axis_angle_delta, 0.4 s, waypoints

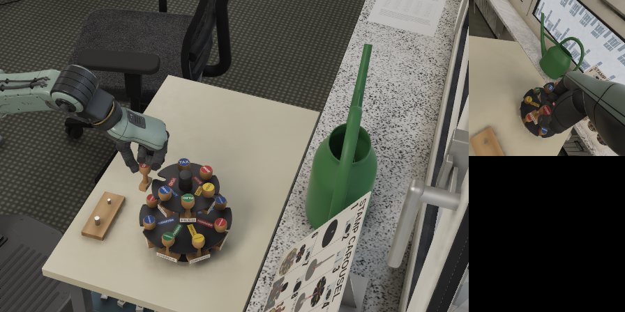R 518 69 929, 0 -1 -100, 79 61 -1, 10, tips 20 35 149, 21 75 150, 8 54 77, -13 51 68. Camera 1156 -827 2032, -31 64 -70, 88 47 4

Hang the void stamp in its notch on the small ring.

position: 0.3 0.4 0.0; rotation: 0.97 -0.21 -0.16 0.4; gripper: 0.0; thumb: 0.1 1.0 -0.2; index: 0.1 -0.9 -0.2; middle: 0.0 0.0 0.0; ring: 0.0 0.0 0.0
